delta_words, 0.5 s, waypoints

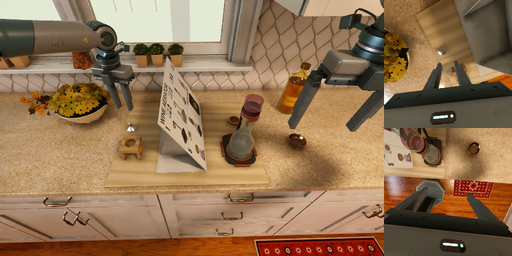R 312 302 306, 0 100 0, 100 0 -6, 128. L -266 451 557, 0 100 -1, 97 -1 -26, 40. Base. Camera 626, 0 72 69, 100 0 0

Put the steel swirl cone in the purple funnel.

R right 0 tipaway 0 L left 19 down 92 away 31 ccw 2 B500500500
